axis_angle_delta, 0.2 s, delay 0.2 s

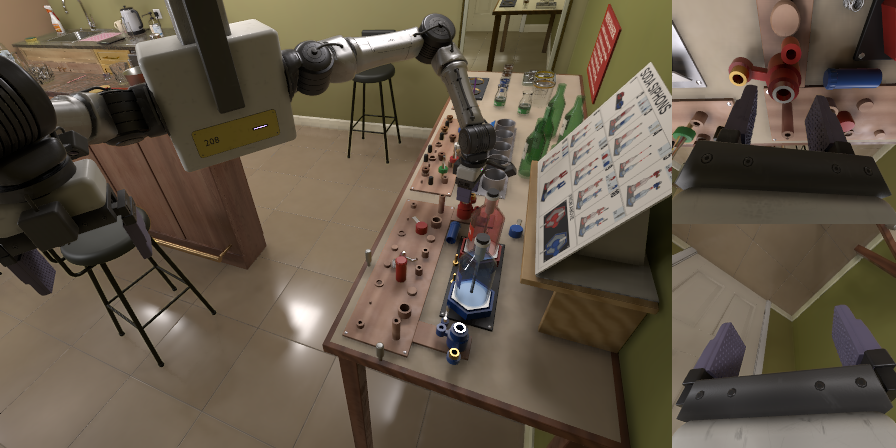R 567 -253 485, 0 0 -100, 0 100 0, 94. L 307 568 89, -1 0 -100, 47 -88 0, 53. Base. Camera 957 -108 751, -71 27 -65, 43 89 -10

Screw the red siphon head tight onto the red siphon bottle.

left position: 0.0 0.0 -1.1; rotation: 0.16 0.07 -0.99 1.3
